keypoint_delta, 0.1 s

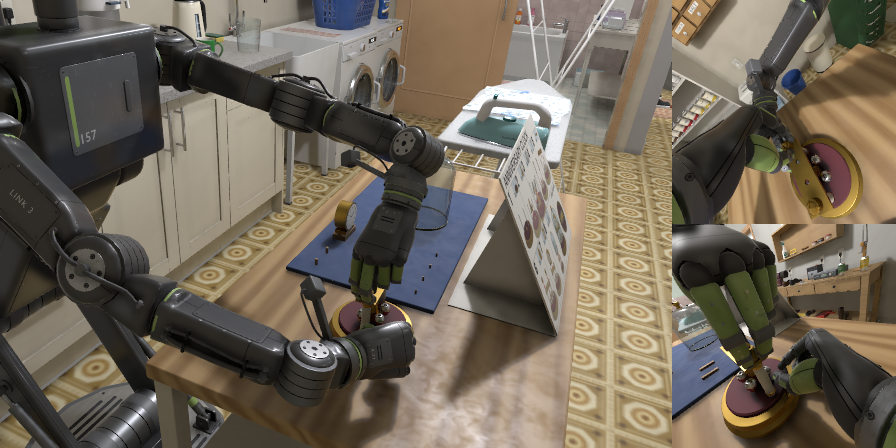R 112 552 679, 11 54 84, 98 -21 1, 0, tips 18 38 124, 16 57 126, 6 44 75, -10 40 66, -21 39 59. L 80 482 689, 1 100 1, 46 -1 89, 7, tips 16 -36 124, 24 -58 126, 6 -57 125, -10 -43 56, -22 -41 51. Base. Camera 596, 3 47 88, 100 -6 0

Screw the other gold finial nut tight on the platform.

R497512501489505497511501498t482486501i500500500m500500500r500501500l500500500 L500500499497501495502501508t501489496i499507498m501502499r500500500l500500500 B500500500
